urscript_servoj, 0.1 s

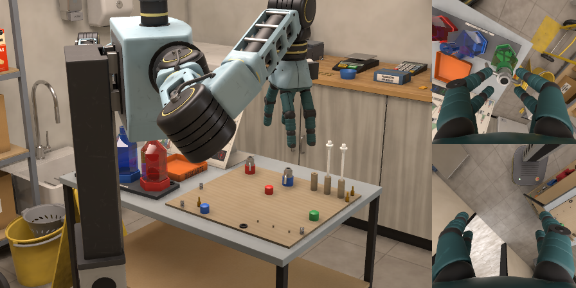R joints 108 104 -70 142 -62 115 134, 241 -339 485, 0 0 -100, 0 100 0, 112, tips 19 -66 131, 19 66 131, -19 66 131, -19 -66 131. L joints -51 42 94 59 50 -99 -111, -63 744 263, 0 0 -100, -89 46 0, 36, tips 19 26 131, 19 -26 131, -19 -26 131, -19 26 131. Torso joints 858. Base. Camera -156 -1362 839, 23 92 -33, 97 -25 -1
servoj([1.8771, 1.8122, -1.2255, 2.4803, -1.0778, 2.0096, 2.3380]) # right
rq_move(0) # right
set_thumb([0.019, -0.066, 0.131]) # right
set_index([0.019, 0.066, 0.131]) # right
set_middle([-0.019, 0.066, 0.131]) # right
set_ring([-0.019, -0.066, 0.131]) # right
servoj([-0.8974, 0.7311, 1.6388, 1.0271, 0.8694, -1.7312, -1.9385]) # left
rq_move(172) # left
set_thumb([0.019, 0.026, 0.131]) # left
set_index([0.019, -0.026, 0.131]) # left
set_middle([-0.019, -0.026, 0.131]) # left
set_ring([-0.019, 0.026, 0.131]) # left
set_torso([0.858])
set_base([0.000, 0.000, 0.0000])

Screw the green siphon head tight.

servoj([-0.8217, 0.7361, 1.6783, 1.0268, 0.7680, -1.7648, -1.3876]) # left
rq_move(173) # left
set_ring([-0.019, 0.027, 0.131]) # left
set_base([0.000, 0.000, 0.0001])
